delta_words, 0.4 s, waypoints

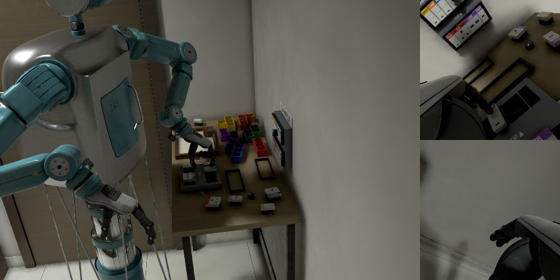R -241 605 796, 0 100 0, 98 0 -21, 96, tips 15 -12 123, 21 106 124, 4 106 125. L -92 778 1424, -3 100 -6, -100 -4 -8, 31, tips 15 -15 124, 15 -78 125, 7 -44 74. Base. Camera 841, -4 43 90, 100 8 0

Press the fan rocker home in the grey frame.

R right 0 L left 8 down 20 near 1 tipaway 3 close 1m500500500 B500500500
